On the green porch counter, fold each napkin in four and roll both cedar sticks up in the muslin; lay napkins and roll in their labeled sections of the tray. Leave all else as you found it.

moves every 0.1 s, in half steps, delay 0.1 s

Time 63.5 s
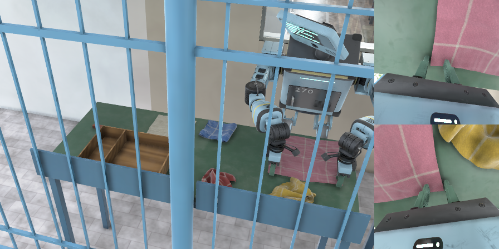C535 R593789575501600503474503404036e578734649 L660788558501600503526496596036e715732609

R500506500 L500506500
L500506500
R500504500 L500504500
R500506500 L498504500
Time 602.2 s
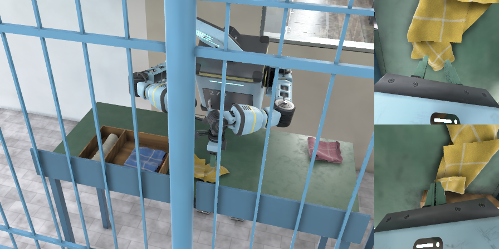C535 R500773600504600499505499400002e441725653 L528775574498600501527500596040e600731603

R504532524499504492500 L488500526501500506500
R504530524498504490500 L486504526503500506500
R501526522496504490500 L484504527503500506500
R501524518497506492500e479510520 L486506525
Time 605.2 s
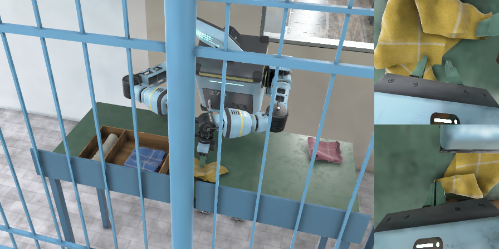C535 R501783608513599496499496400002e433731659 L518789588497600501523500597044e594738604

L500500502500500500491
hold
L501500504500500500494
hold
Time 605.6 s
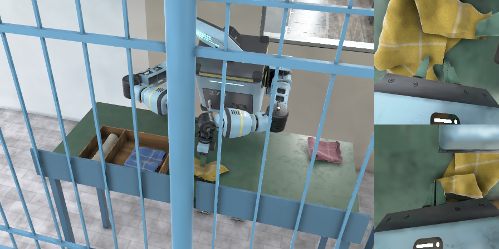C535 R501783608513599496499496400002e433731659 L518789589497600501523500597030e595738604

L500500502500500500496
L500500502
L501500504500500500496
hold
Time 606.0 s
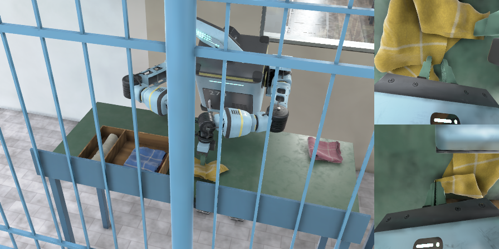C535 R501783608513599496499496400002e433731659 L518789589497600501523500597021e595738604

L502502502
hold
L500500502
hold
hold
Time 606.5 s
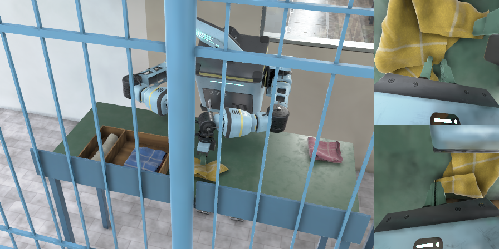C535 R501783608513599496499496400002e433731659 L518789590497600501523500597021e595738604

L500500502500500500495
L500500502500500500490
L500500502
L501500504500500500494
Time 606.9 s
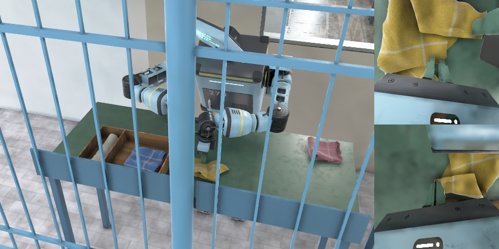C535 R501783608513599496499496400002e433731659 L518789590497600501523500597011e595738604

L503500506500500500494
L503500506
L501500504
hold
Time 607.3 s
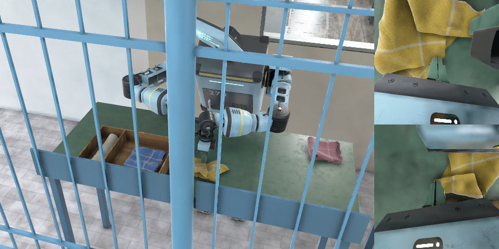C535 R501783608513599496499496400002e433731659 L518789591497600501523500597000e596739604

hold
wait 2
L502490500e500486498
L502480500
L504472499
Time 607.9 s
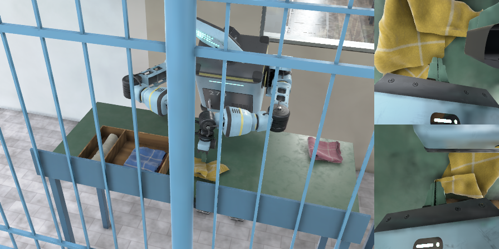C535 R501783608513599496499496400002e433731659 L518787591497600501523500597000e596738603

L504468499
L504470497
L502476500
L502486500
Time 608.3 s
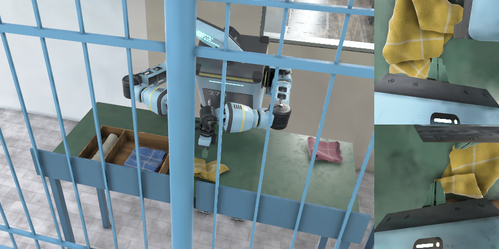C535 R501783608513599496499496400002e433731659 L519781591497600501523500597000e597734603

hold
hold
hold
L498502500500500500508
L500506502500500500518
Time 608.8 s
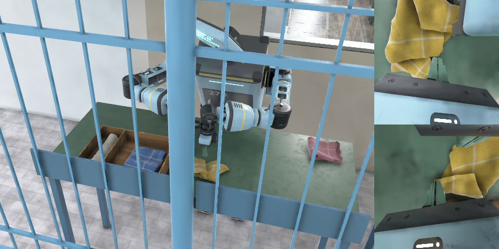C535 R501783608513599496499496400002e433731659 L519780591497600501523500597000e597733603

L500508502
L500508502500500500511
L500506502
L500506502500500500508
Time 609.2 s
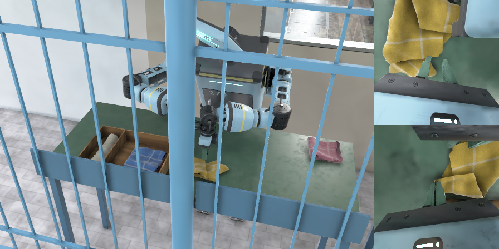C535 R501783608513599496499496400002e433731659 L519782591497600501523500597028e597734603

L502506502
L502506502
hold
hold
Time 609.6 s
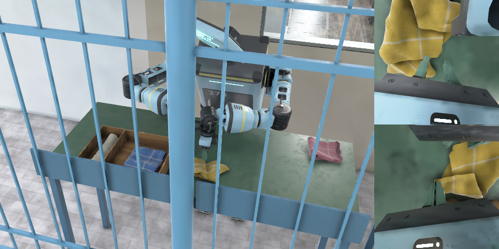C535 R501783608513599496499496400002e433731659 L520783592497600501523500597036e597735603

hold
L496506501498502500500
L494514499496504501500
L494520499494506501500
L494522499492506501500
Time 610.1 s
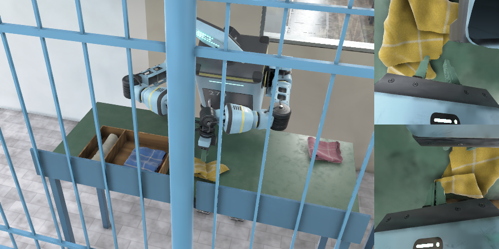C535 R501783608513599496499496400002e433731659 L519785592496600499525502597036e597736603

L494520499494506501500
L494516499496506501500
L496508499496504501500
hold
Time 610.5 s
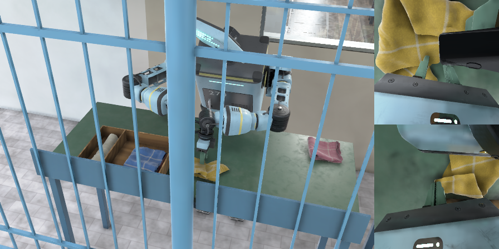C535 R501783608513599496499496400002e433731659 L518789591496600495530506595036e596737603

hold
hold
L500502500
L500504500
L500504500
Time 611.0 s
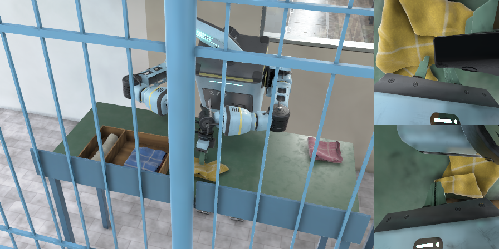C535 R501783608513599496499496400002e433731659 L517789591496600494530507595036e596737603

L500504500
L500506500
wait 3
L500506498500500500496
hold
L499504496500500500492
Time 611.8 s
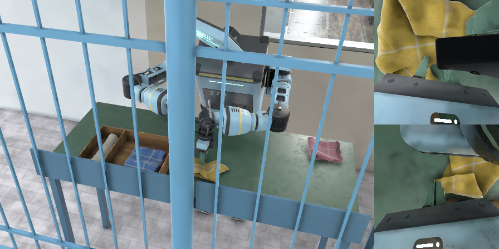C535 R501783608513599496499496400002e433731659 L517789591496600495530506595036e596738603

L499504494
L497504492498500500488
L497504492
L497504492500500500493
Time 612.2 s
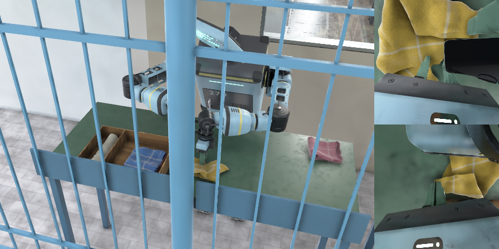C535 R501783608513599496499496400002e433731659 L517789591496600495530506595026e596738604

L499504492
L499504496500500500497
L499504496
L497504496500500500497
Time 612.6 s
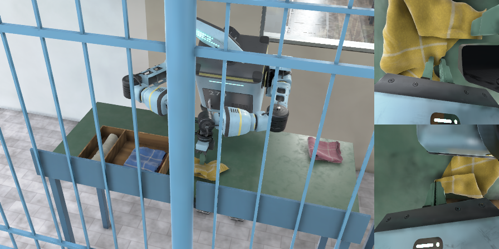C535 R501783608513599496499496400002e433731659 L517789589496600495530506595016e595738604

L497504496
L499504494500500500494
L497504492500500500494
L497504492
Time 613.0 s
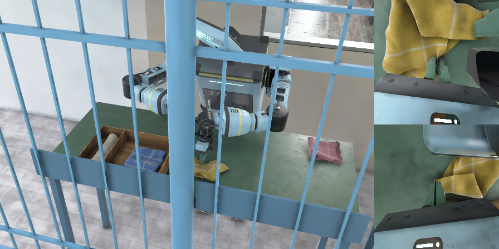C535 R501783608513599496499496400002e433731659 L517789588496600495530506595007e595738604

hold
hold
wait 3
L502492500
L502482500
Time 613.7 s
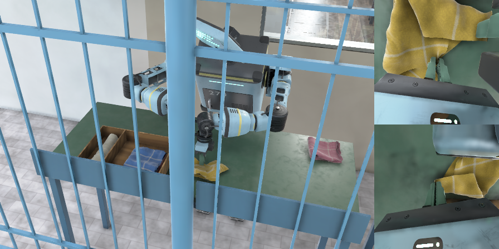C535 R501783608513599496499496400002e433731659 L516789588496600495529506595007e594738604

L502474500
L502470500
L504470499
L504476499
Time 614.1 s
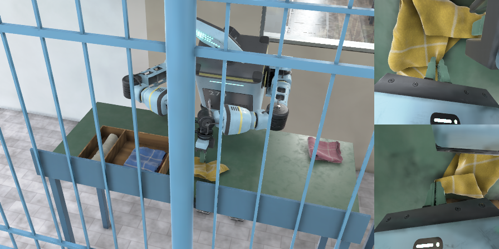C535 R501783608513599496499496400002e433731659 L517784587496600495530506595007e594735604

L502486500
hold
hold
hold
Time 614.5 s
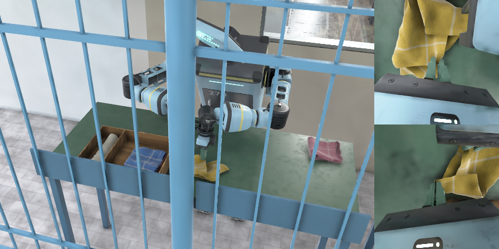C535 R501783608513599496499496400002e433731659 L517781587496600495530506595007e595734604

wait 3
R500488500500492500500 L510492498
R500476500498486502500 L520482497
R502470500497484505500 L526476496
R502470500497482507500 L528476496
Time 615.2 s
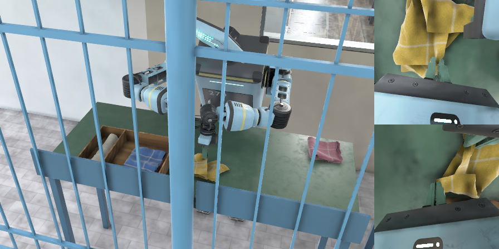C535 R501780608512599496506495400002e434730659 L520778587496600495530506595007e597733603

R502470500497480507500 L530476495500498498500
R502468498497478505500 L532474497
R500464500497478507500 L532470499498500498500
R500464500497476507500 L534468499498500498500e530478497
